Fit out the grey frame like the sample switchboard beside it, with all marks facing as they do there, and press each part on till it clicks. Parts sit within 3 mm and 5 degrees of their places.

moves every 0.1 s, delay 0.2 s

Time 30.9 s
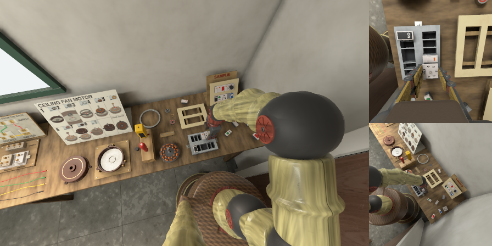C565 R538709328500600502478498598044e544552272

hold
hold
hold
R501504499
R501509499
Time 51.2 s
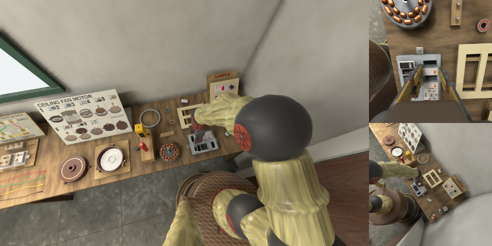C565 R519712324501600500478500598044e536554271

R500496499500500501509
hold
hold
hold
hold
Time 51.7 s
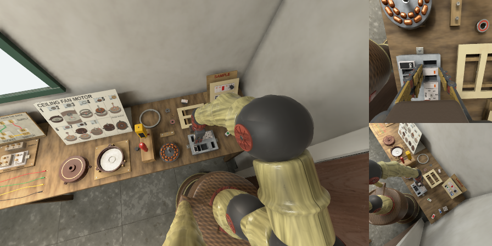C565 R519712324500600500478500598048e536554271

R503493499500500500509
R506482500
R514473503500505500500
R527470506500513500500
R539473510500520500500
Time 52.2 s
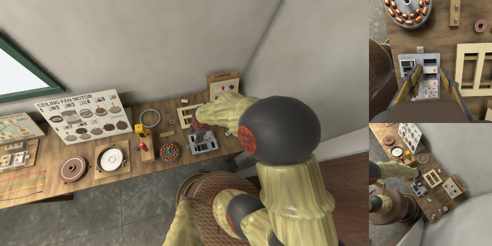C565 R520708324500600500478500597053e537552269

R547479512500524499500
R551484514500526499500
R553487514500527499500
R554490514500527499500
R554491514500527499500
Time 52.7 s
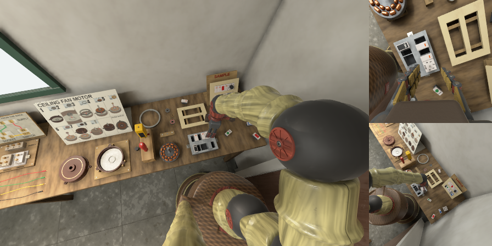C565 R538697329499600500510500600062e546546264

R554492514500526499500
R555495513500526498500
R555496515500527498500
R554497514500528499500
R553498514500528499500
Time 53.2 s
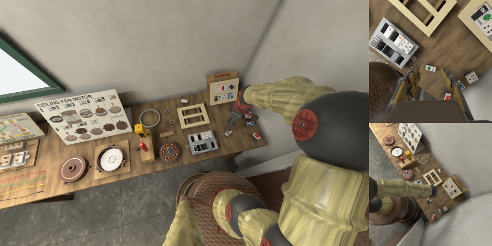C565 R569692338499600500560500580062e556547268

R552499513500528499500
R550502513500528498500
R546507511500528498500
R538512509500525499500
R528518507501520499500
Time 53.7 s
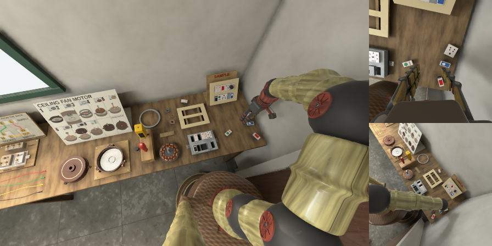C565 R597692346499600500592501538062e568551276

R517520504501513499500
R508518501
R503512500
R500505499500500499500
hold
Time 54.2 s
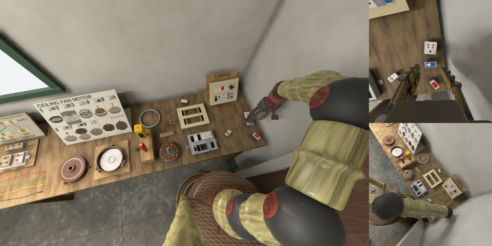C565 R610701349499600500600501508062e576558283

hold
hold
R500509499
R499519499
R499524499
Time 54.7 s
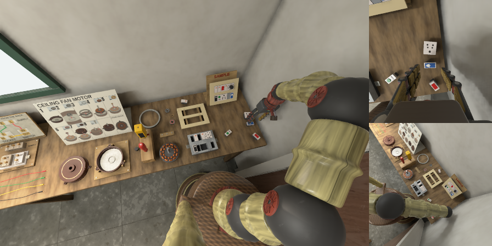C565 R610702349500600500600500508062e576559284

R500522500500500500492
R500518499
R500512499501500500473
R500505499
R500500499
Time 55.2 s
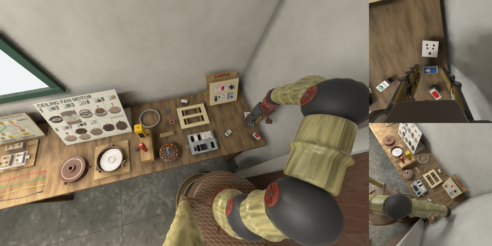C565 R610714349500600499600500508062e579565289

hold
hold
hold
hold
hold
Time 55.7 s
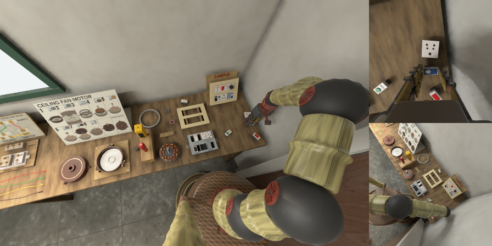C565 R610716350500600500600500508045e579566290

hold
hold
hold
hold
R498485498
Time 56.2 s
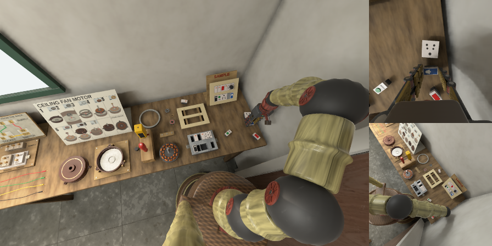C565 R610716350500600500600500508044e579566290

R495471496500501500500
R486461491500508500500
R475460484500515500500
R463465478500522500500
R455474474499527501500
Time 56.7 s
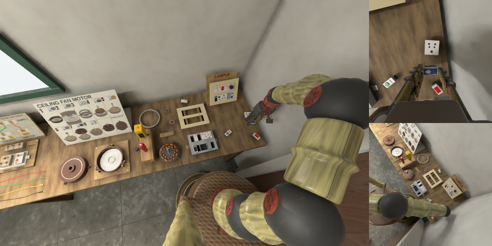C565 R607706347500600501600500503044e575559283

R451482472499529501500
R450488471500529502500
R450492470500529502500
R450494470499530502500
R450497470499530502500
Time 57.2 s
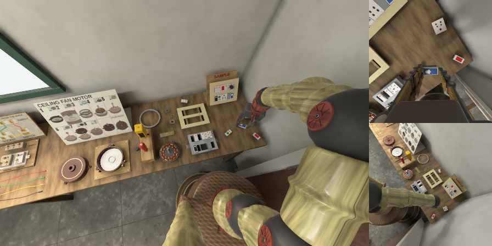C565 R586693336501600501592500461044e561546267

R450500471500530502500
R453503472500530502500
R458506474500530502500
R466512479500527502500
R474518485500522502500
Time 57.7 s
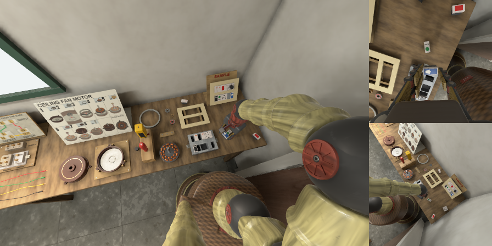C565 R557692320500600502552501415044e551542254

R485519491499513502500
R494517495
R499509498
R500502498
R500498498501500500500
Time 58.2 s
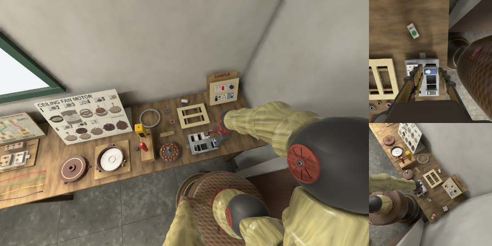C565 R545701313499600501522501403044e548544257

hold
R500499499
R500503500500500499500
R499506500499500499500
R499508499
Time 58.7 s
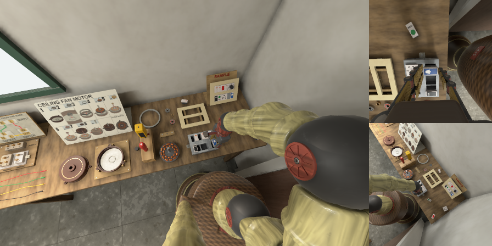C565 R545702313499600501522502403044e548545257

R500508498
R501507498
R501506499
R501506499
R500506499
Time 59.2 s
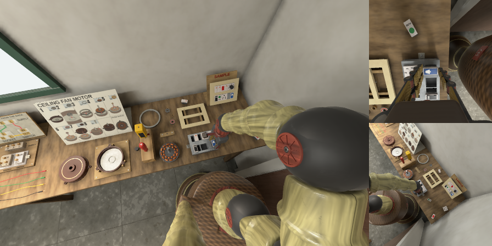C565 R544707313500600500522500403044e548547261

R500504499
hold
hold
hold
R500500499501500500510
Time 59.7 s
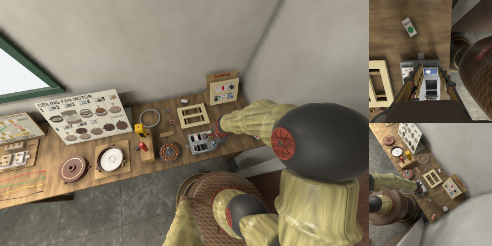C565 R544710313500600500522500403044e547548264

R500499499501500500509
hold
hold
hold
hold
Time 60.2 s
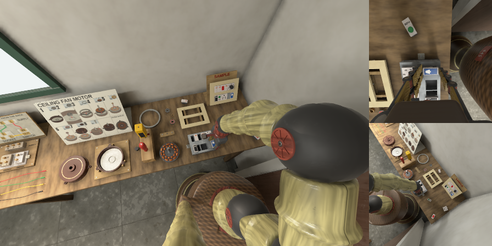C565 R544710313500600501522501403051e547548264

R501496498
R501491498
R501489499
R500492499
R500496498499500499500
